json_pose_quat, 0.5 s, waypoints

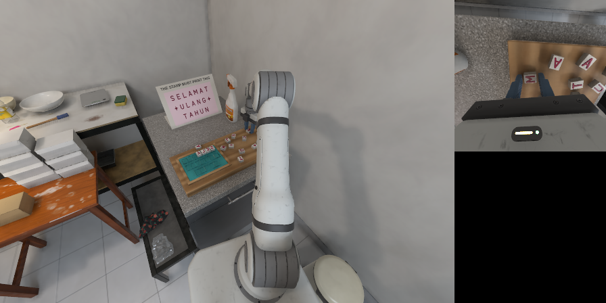R 665 -207 57, 1 0 -100, -92 -39 0, 34. Base. Head -17 46. Camera 1 126 637, 66 -20 -72, -29 -96 0
{"arm": {"position": [0.665, -0.207, 0.057], "rotation": [0.001, -0.834, 0.552, -0.003], "gripper": 0.034}, "base": [0.000, 0.000, 0.000], "head": [-0.299, 0.802]}

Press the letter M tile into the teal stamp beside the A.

{"arm": {"position": [0.665, -0.207, 0.058], "rotation": [0.001, -0.834, 0.552, -0.004], "gripper": 0.000}}
